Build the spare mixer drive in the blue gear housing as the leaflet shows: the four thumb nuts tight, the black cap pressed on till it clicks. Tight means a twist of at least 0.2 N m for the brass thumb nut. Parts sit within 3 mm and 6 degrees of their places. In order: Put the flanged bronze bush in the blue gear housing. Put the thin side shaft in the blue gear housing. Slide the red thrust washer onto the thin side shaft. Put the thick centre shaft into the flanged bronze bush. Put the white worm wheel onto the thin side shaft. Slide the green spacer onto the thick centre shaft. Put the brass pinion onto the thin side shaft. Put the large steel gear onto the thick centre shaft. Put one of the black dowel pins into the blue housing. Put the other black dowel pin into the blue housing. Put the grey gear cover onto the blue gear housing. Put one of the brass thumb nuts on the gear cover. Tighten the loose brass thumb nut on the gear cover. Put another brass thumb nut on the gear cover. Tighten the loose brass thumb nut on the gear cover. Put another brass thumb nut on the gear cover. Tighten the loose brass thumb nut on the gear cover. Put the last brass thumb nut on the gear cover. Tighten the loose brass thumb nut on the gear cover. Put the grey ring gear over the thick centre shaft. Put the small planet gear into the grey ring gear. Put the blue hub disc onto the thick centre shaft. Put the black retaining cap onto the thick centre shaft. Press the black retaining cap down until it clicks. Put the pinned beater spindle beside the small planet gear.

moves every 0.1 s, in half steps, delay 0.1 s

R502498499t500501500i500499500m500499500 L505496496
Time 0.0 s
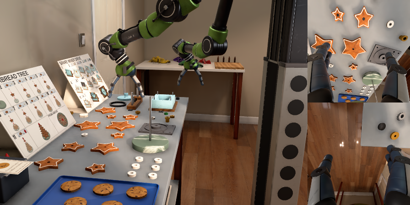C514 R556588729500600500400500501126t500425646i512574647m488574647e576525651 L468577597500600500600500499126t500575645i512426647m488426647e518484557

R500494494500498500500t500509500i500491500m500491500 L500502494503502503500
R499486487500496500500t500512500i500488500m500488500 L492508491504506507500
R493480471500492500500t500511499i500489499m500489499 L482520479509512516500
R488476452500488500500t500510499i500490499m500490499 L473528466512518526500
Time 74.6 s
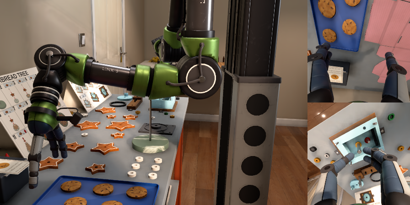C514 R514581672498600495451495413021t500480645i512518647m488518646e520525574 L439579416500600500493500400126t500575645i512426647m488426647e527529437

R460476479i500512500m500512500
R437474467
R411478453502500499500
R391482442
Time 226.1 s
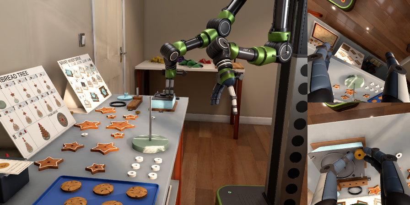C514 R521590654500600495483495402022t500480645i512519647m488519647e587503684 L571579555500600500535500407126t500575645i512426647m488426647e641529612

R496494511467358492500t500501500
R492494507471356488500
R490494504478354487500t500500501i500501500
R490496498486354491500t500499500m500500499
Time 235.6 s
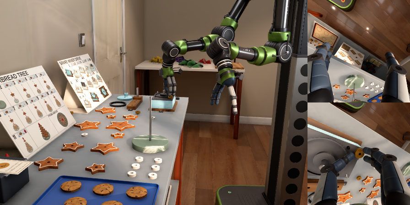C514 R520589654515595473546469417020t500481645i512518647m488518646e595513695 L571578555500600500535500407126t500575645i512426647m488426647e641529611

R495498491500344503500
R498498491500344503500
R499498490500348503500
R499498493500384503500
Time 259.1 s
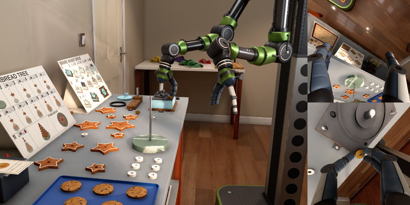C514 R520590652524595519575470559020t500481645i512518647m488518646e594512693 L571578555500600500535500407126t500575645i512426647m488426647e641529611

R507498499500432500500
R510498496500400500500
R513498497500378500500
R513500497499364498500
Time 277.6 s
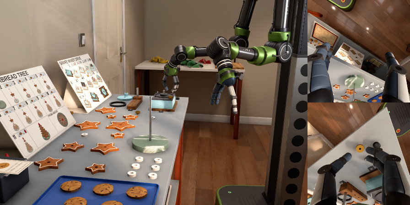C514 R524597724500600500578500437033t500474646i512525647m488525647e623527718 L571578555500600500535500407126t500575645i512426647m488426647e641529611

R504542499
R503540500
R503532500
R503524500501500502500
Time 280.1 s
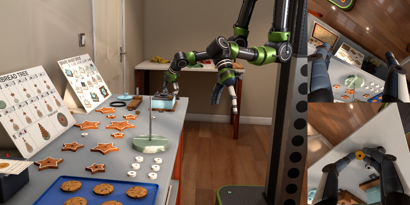C514 R524606724499600500578501437016t500484645i512517647m488517647e622527718 L571578555500600500535500407126t500575645i512426647m488426647e641529611

R503476500
R502470499
R503466500
R502466499
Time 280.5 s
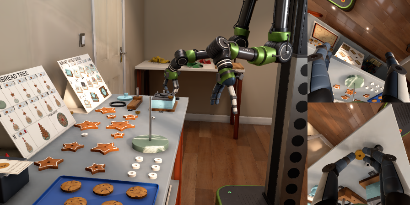C514 R525602723500600500578501437016t500484645i512517647m488517647e623527718 L571578555500600500535500407126t500575645i512426647m488426647e641529611

R501468502
R501474502
R501482502
R501488502
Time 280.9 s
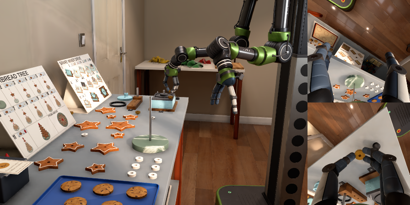C514 R525598723499600500578501437016t500484645i512517647m488517647e624527718 L571578555500600500535500407126t500575645i512426647m488426647e641529611

hold
hold
hold
hold
R500488497
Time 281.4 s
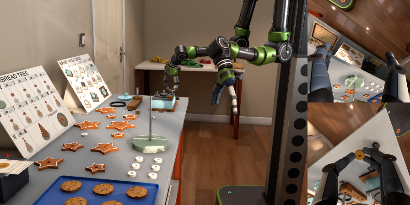C514 R525597724500600500578500437016t500484645i512517647m488517647e624527718 L571578555500600500535500407126t500575645i512426647m488426647e641529611

R498476491
R489460478
R480448462499500498500
R465444435
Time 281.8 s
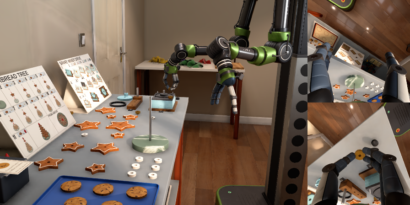C514 R523593722500600500578501437016t500484645i512517647m488517647e624527718 L571578555500600500535500407126t500575645i512426647m488426647e641529611

R452446415
R442456394499500498500
R435464384
R435474384499500498500
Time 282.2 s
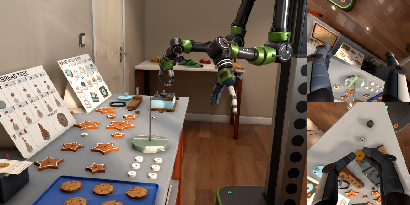C514 R515585708500600500578500437016t500484645i512517647m488517647e615525715 L571578555500600500535500407126t500575645i512426647m488426647e641529611

R441484393
R452498412497500500500
R465510432
R480518459
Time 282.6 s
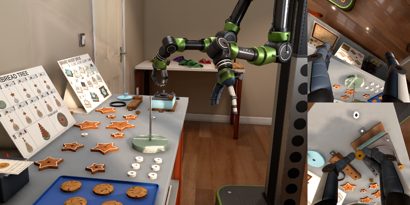C514 R506583691501600499578499437016t500484645i512517647m488517647e602520708 L571578555500600500535500407126t500575645i512426647m488426647e641529611

R491520481
R498516494
R500510500
hold
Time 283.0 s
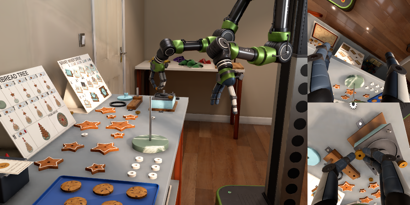C514 R504586687501600499578498437016t500484645i512517647m488517647e598517705 L571578555500600500535500407126t500575645i512426647m488426647e641529612

R501502502
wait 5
R504498502
hold
hold
R503498503
hold
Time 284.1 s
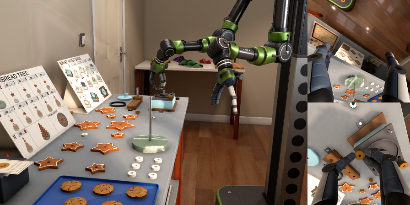C514 R504587687501600498578498437016t500484645i512517647m488517647e598518705 L571578555500600500535500407126t500575645i512426647m488426647e641529611

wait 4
R501500502
R501504502
R500506503
R501506502
R501506502
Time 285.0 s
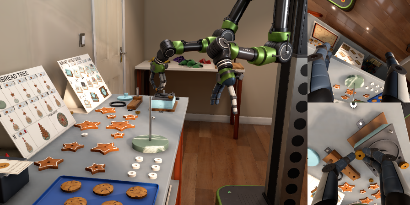C514 R504587687501600498578498437016t500484645i512517647m488517647e598517705 L571578555500600500535500407126t500575645i512426647m488426647e641529611

hold
R503504503
hold
hold
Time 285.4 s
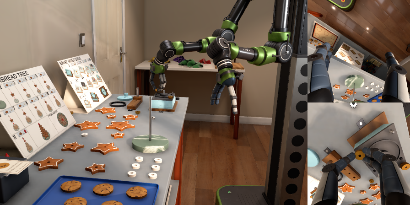C514 R504588687501600498578498437016t500484645i512517646m488517647e598517705 L571578555500600500535500407126t500575645i512426647m488426647e641529611

hold
R501502502
R501504502
R501506502
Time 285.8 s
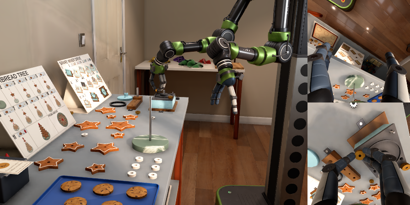C514 R504589687501600498578498437016t500484645i512517646m488517647e598517705 L571578555500600500536500407126t500575645i512426647m488426647e641529611

hold
R503504503
R503502503
hold
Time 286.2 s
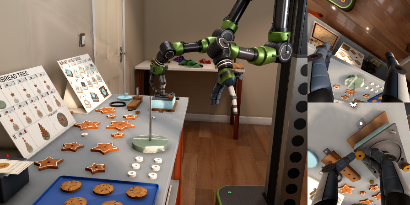C514 R504590687501600498578498437016t500484645i512517647m488517647e597517705 L571578555500600500536500407126t500575645i512426647m488426647e641529611

hold
R503500503500516500500
R503500503500534500500
R503500503500568500500
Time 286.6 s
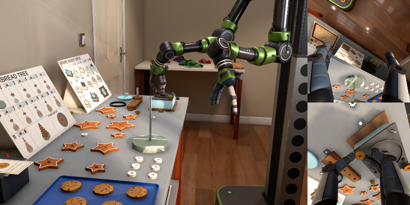C514 R504590687501600498575498434016t500484645i512517646m488517647e597517705 L571578555500600500536500407126t500575645i512426647m488426647e641529611

R505500503500596500500
R505498503500616500500m500491497
R505498503500624500500
R504498502500628500500
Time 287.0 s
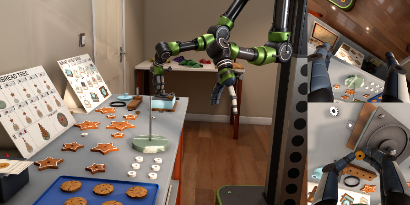C514 R504590687500600497532497405015t500484645i512517646m488517647e590512701 L571578555500600500535500407126t500575645i512426647m488426647e641529611

R505498503503622500500
R504498505503588500500
R504498505502550499500
hold
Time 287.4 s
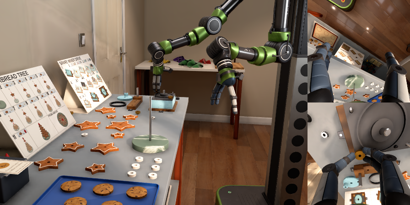C514 R504590687498600499473498404015t500484645i512517646m488516647e577500697 L571578555500600500535500407126t500575645i512426647m488426647e641529612

hold
R503498503
R503498503500500500500
hold
